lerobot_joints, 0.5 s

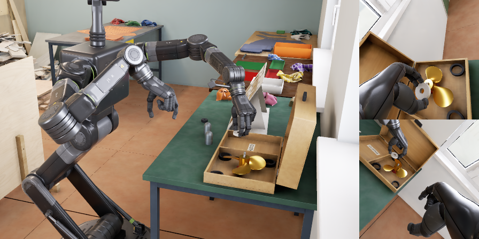R joints 71 63 -38 132 75 -96 45, 392 -238 1081, 0 0 -100, 97 23 0, 41, tips 15 8 124, 15 85 126, 6 43 74, -10 40 66, -21 39 60. L joints 102 18 -109 70 105 -42 -1, 607 8 962, 0 0 -100, -65 76 0, 35, tips 15 -20 125, 24 -70 125, 6 -69 125, -10 -42 56, -22 -42 51. Torso joints 284. Base. Camera 875 -1418 1556, -32 88 -36, 94 34 2
{"right_j1.pos": 71.3, "right_j2.pos": 62.7, "right_j3.pos": -38.3, "right_j4.pos": 131.5, "right_j5.pos": 75.3, "right_j6.pos": -96.1, "right_j7.pos": 45.2, "right_grip.pos": 43, "right_thumb_x.pos": 15.3, "right_thumb_y.pos": 8.1, "right_thumb_z.pos": 124.1, "right_index_x.pos": 15.3, "right_index_y.pos": 85.0, "right_index_z.pos": 125.8, "right_middle_x.pos": 6.2, "right_middle_y.pos": 43.2, "right_middle_z.pos": 74.2, "right_ring_x.pos": -9.8, "right_ring_y.pos": 40.1, "right_ring_z.pos": 66.2, "right_little_x.pos": -21.0, "right_little_y.pos": 38.9, "right_little_z.pos": 59.5, "left_j1.pos": 102.4, "left_j2.pos": 18.4, "left_j3.pos": -108.6, "left_j4.pos": 69.6, "left_j5.pos": 105.5, "left_j6.pos": -41.9, "left_j7.pos": -1.3, "left_grip.pos": 36, "left_thumb_x.pos": 15.0, "left_thumb_y.pos": -19.9, "left_thumb_z.pos": 124.5, "left_index_x.pos": 23.7, "left_index_y.pos": -70.2, "left_index_z.pos": 125.4, "left_middle_x.pos": 6.0, "left_middle_y.pos": -69.3, "left_middle_z.pos": 125.1, "left_ring_x.pos": -10.2, "left_ring_y.pos": -41.8, "left_ring_z.pos": 56.0, "left_little_x.pos": -21.8, "left_little_y.pos": -41.8, "left_little_z.pos": 50.7, "t1.pos": 284.2, "forward.pos": 0.0, "left.pos": 0.0, "turn_left.pos": 0.0}

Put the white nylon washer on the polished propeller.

{"right_j1.pos": 71.4, "right_j2.pos": 62.6, "right_j3.pos": -38.3, "right_j4.pos": 131.6, "right_j5.pos": 75.3, "right_j6.pos": -96.2, "right_j7.pos": 45.3, "right_grip.pos": 43, "right_thumb_x.pos": 14.5, "right_thumb_y.pos": 7.5, "right_thumb_z.pos": 124.2, "right_index_x.pos": 15.2, "right_index_y.pos": 84.9, "right_index_z.pos": 125.8, "right_middle_x.pos": 6.3, "right_middle_y.pos": 43.2, "right_middle_z.pos": 74.3, "right_ring_x.pos": -9.8, "right_ring_y.pos": 40.1, "right_ring_z.pos": 66.3, "right_little_x.pos": -20.8, "right_little_y.pos": 38.9, "right_little_z.pos": 59.5, "left_j1.pos": 97.1, "left_j2.pos": 9.0, "left_j3.pos": -106.8, "left_j4.pos": 54.5, "left_j5.pos": 105.5, "left_j6.pos": -42.2, "left_j7.pos": -4.0, "left_grip.pos": 21, "left_thumb_x.pos": 15.9, "left_thumb_y.pos": -32.0, "left_thumb_z.pos": 122.5, "left_index_x.pos": 22.9, "left_index_y.pos": -63.7, "left_index_z.pos": 124.7, "left_middle_x.pos": 6.1, "left_middle_y.pos": -64.4, "left_middle_z.pos": 123.8, "left_ring_x.pos": -10.4, "left_ring_y.pos": -42.0, "left_ring_z.pos": 55.9, "left_little_x.pos": -21.1, "left_little_y.pos": -41.0, "left_little_z.pos": 51.2, "t1.pos": 284.2, "forward.pos": 0.1, "left.pos": 0.1, "turn_left.pos": 0.0}
